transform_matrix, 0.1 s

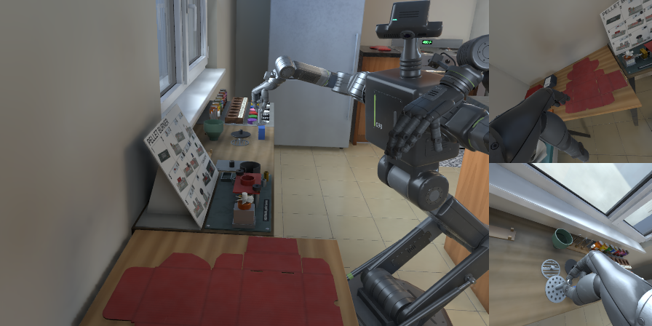R 328 -587 166, 0 0 -100, 61 -79 1, 0, tips 15 36 124, 16 58 125, 6 45 63, -10 43 56, -22 42 51. L 326 427 335, 0 0 -100, -100 0 0, 96, tips 15 12 123, 21 -106 124, 4 -106 125, -13 -107 122, -28 -104 102. Base. Camera 922 1155 630, -27 -89 -36, -96 28 2
right matrix: 0.791 0.612 0.004 0.328 0.612 -0.791 -0.004 -0.587 0.000 0.006 -1.000 0.166; gripper: 0.000; thumb: 0.015 0.036 0.124; index: 0.016 0.058 0.125; middle: 0.006 0.045 0.063; ring: -0.010 0.043 0.056; little: -0.022 0.042 0.051
left matrix: 0.000 -1.000 0.001 0.326 -1.000 0.000 0.000 0.427 0.000 -0.001 -1.000 0.335; gripper: 0.096; thumb: 0.015 0.012 0.123; index: 0.021 -0.106 0.124; middle: 0.004 -0.106 0.125; ring: -0.013 -0.107 0.122; little: -0.028 -0.104 0.102
base: 0.000 0.000 0.000

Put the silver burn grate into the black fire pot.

right matrix: 0.786 0.618 0.001 0.352 0.618 -0.786 0.004 -0.530 0.004 -0.003 -1.000 0.167; thumb: 0.016 0.048 0.120; index: 0.018 0.047 0.121; little: -0.021 0.041 0.051
left matrix: 0.000 -1.000 0.000 0.326 -1.000 0.000 -0.001 0.427 0.001 0.000 -1.000 0.334
